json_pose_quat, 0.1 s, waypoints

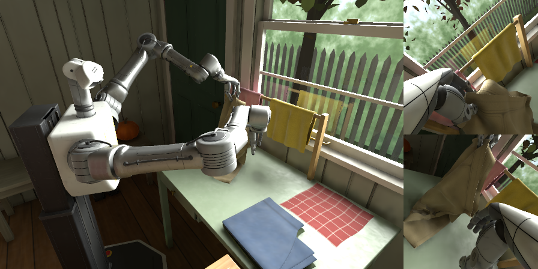R 725 -25 1023, 0 0 -100, 45 89 0, 59, tips 12 13 134, 25 88 135, 7 89 135, -12 89 132. L 716 244 1164, 8 2 -100, -98 -18 -9, 2, tips 18 -46 132, 30 -62 136, 8 -66 136, -12 -56 132. Base. Camera 290 -911 1598, 19 87 -46, 97 -23 -2
{"right": {"position": [0.725, -0.025, 1.023], "rotation": [0.001, -0.230, -0.973, 0.000], "gripper": 0.059, "thumb": [0.012, 0.013, 0.134], "index": [0.025, 0.088, 0.135], "middle": [0.007, 0.089, 0.135], "ring": [-0.012, 0.089, 0.132]}, "left": {"position": [0.716, 0.244, 1.164], "rotation": [0.034, -0.769, 0.638, -0.026], "gripper": 0.002, "thumb": [0.018, -0.046, 0.132], "index": [0.030, -0.062, 0.136], "middle": [0.008, -0.066, 0.136], "ring": [-0.012, -0.056, 0.132]}, "base": [0.000, 0.000, 0.000]}

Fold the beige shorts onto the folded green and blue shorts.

{"right": {"position": [0.726, -0.024, 1.022], "rotation": [-0.005, -0.235, -0.972, -0.001], "thumb": [0.012, 0.014, 0.134], "middle": [0.007, 0.088, 0.135], "ring": [-0.012, 0.088, 0.132]}, "left": {"position": [0.710, 0.234, 1.164], "rotation": [0.035, -0.770, 0.637, -0.027], "gripper": 0.000, "thumb": [0.022, -0.080, 0.113], "index": [0.021, -0.040, 0.125], "middle": [0.006, -0.049, 0.129], "ring": [-0.012, -0.055, 0.132]}, "base": [0.011, -0.003, 0.016]}
